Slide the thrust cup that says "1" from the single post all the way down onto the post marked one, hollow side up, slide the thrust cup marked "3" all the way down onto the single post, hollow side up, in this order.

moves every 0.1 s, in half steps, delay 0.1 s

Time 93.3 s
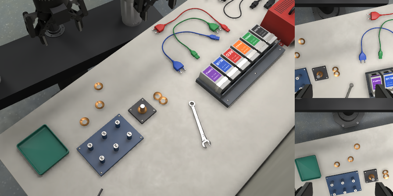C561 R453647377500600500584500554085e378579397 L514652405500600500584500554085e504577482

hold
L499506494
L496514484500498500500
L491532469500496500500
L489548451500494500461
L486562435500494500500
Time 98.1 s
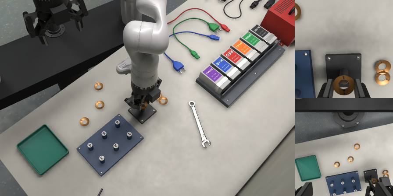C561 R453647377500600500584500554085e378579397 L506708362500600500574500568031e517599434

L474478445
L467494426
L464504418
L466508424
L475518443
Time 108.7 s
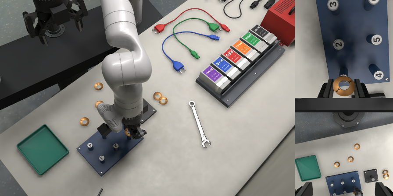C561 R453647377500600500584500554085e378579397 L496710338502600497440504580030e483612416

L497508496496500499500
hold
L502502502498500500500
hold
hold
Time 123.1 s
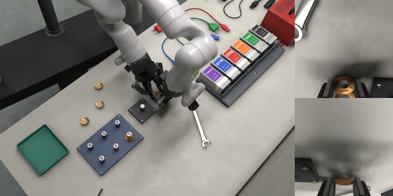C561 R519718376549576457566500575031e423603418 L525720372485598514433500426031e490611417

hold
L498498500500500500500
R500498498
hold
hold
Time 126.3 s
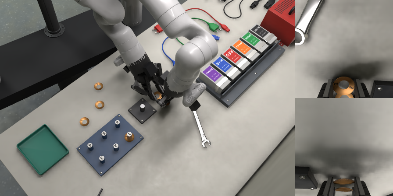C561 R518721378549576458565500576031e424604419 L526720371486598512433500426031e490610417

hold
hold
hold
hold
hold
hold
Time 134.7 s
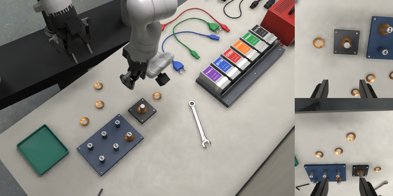C561 R459678386528591469574500568046e363576405 L500689371491599504433497426046e476594438

done
